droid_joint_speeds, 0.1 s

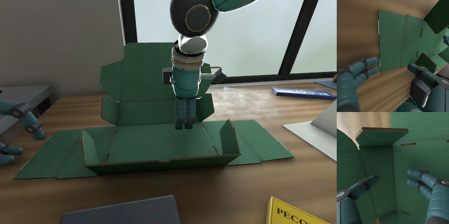R joints 104 41 -107 95 72 -55 -92, 545 -87 46, 35 -1 -94, -93 4 -35, 60, tips 0 -39 138, 12 38 139, -12 38 139. L joints 66 74 -71 96 -62 54 -72, 456 232 43, -2 -55 -83, -3 -83 55, 60, tips 0 39 138, 12 -38 139, -12 -38 139. Torso joints 470. Base. Head -7 29. Camera 198 -11 246, 86 -11 -49, -13 -99 0

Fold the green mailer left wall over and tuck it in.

[-0.21, -0.15, 0.08, -0.57, 0.54, 0.10, -0.68, 0.53, 0.000, 0.000, 0.000, 0.000, 0.000, 0.000, 0.000, 0.000, 0.000, -0.05, -0.11, -0.02, -0.14, -0.02, -0.02, -0.08, 0.52, 0.000, 0.000, 0.000, 0.000, 0.000, 0.000, 0.000, 0.000, 0.000, 0.000, 0.000, 0.000, 0.00, 0.00, 0.00]
